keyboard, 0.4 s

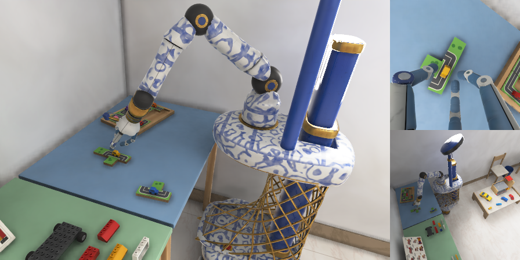R -268 629 918, -45 88 17, 35 0 94, 32, tips 0 -45 147, 11 7 147, -11 7 147. Base. Camera 1436, 4 51 86, 100 -7 0

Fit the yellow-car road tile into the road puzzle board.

> f7 x1
